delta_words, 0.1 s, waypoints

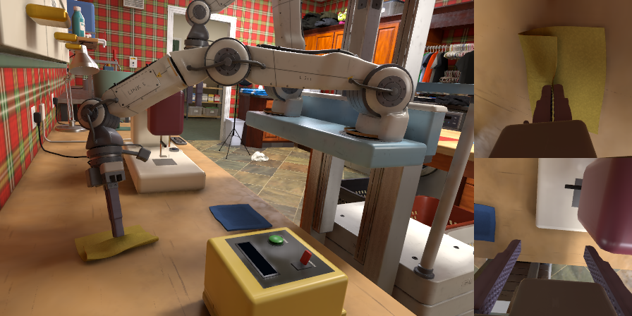R -127 68 941, 0 100 0, -42 0 91, 80. L -219 317 571, 27 91 -32, -59 42 69, 2. Camera 344, 2 24 97, 100 -8 0

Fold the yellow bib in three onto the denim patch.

R right 0 L right 0 open 24
